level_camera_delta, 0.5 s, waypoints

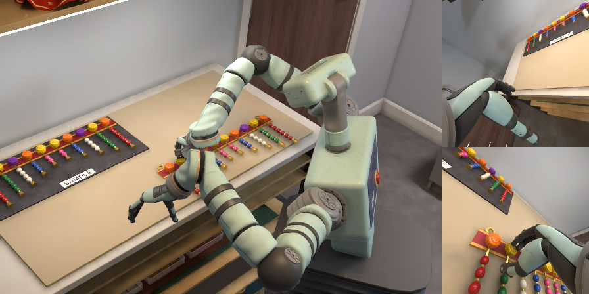R -9 1180 1445, -2 100 2, -41 -3 91, 38, tips 13 14 105, 18 65 104, 3 64 104. L -66 1046 1059, 0 100 0, 100 0 1, 81, tips 13 10 103, 18 -89 104, 3 -90 105. Base. Camera 1227, 5 61 79, 100 -9 0

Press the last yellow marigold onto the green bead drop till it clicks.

R493493516497499498501t500500500i499499501m501501503 L498500501 B500500500
